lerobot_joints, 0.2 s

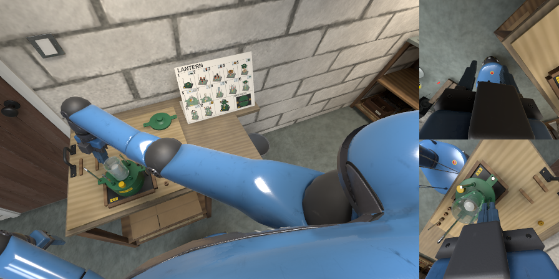R joints -39 60 37 12 -100 -101, 546 228 199, -17 13 -98, 62 79 0, 4. L joints 45 -2 117 0 -111 -8, 327 462 82, 6 6 -100, 60 -80 -1, 54. Torso joints 721. Base. Camera 96 -26 815, 52 -20 -83, -36 -93 0
{"right_j1.pos": -39.4, "right_j2.pos": 59.9, "right_j3.pos": 37.2, "right_j4.pos": 12.3, "right_j5.pos": -99.7, "right_j6.pos": -100.7, "right_grip.pos": 5, "left_j1.pos": 44.8, "left_j2.pos": -1.6, "left_j3.pos": 117.1, "left_j4.pos": -0.2, "left_j5.pos": -110.5, "left_j6.pos": -7.8, "left_grip.pos": 57, "t1.pos": 721.3, "forward.pos": 0.0, "left.pos": 0.0, "turn_left.pos": 0.0}

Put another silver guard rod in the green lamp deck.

{"right_j1.pos": -39.4, "right_j2.pos": 59.8, "right_j3.pos": 37.4, "right_j4.pos": 12.3, "right_j5.pos": -99.7, "right_j6.pos": -100.7, "right_grip.pos": 21, "left_j1.pos": 44.8, "left_j2.pos": -1.6, "left_j3.pos": 117.1, "left_j4.pos": -0.2, "left_j5.pos": -110.5, "left_j6.pos": -7.8, "left_grip.pos": 57, "t1.pos": 721.3, "forward.pos": -0.1, "left.pos": -0.1, "turn_left.pos": 0.0}
